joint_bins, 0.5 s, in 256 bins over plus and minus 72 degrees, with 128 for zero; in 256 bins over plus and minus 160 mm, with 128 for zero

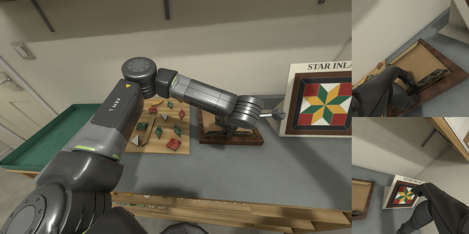R joints 133 18 -81 57 -96 95 -142, 600 -117 1228, 0 0 -100, 100 0 0, 96, tips 15 -12 123, 21 106 124, 4 106 125, -13 107 122, -28 104 102. L joints 114 25 -107 108 67 -90 115, 520 95 888, 1 -2 -100, -86 -51 1, 23, tips 16 -28 124, 24 -66 126, 7 -66 125, -10 -43 56, -22 -42 51. Torso joints 199. Base. Head 36 35. Camera 136 52 1290, 58 48 -66, 58 -81 -8

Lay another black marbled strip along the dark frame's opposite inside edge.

128 128 128 128 128 128 128 255 128 128 128 128 128 128 128 128 128 128 128 128 128 128 128 128 128 128 129 128 127 129 67 128 128 128 128 128 128 128 128 128 128 128 128 128 128 128 128 128 128 128 128 128
